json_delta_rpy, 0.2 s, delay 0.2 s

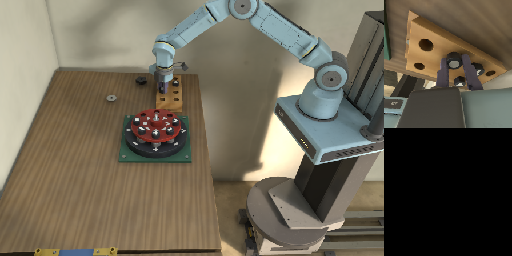R 614 -276 52, -1 0 -100, 45 -90 -1, 24. Camera 926 880 880, -28 -71 -65, -95 30 7

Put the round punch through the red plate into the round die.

{"arm": {"position": {"x": 6.9, "y": 14.7, "z": 36.2}, "rotation": {"roll": 0.0, "pitch": 0.0, "yaw": -3.7}, "grip": 0.00}}
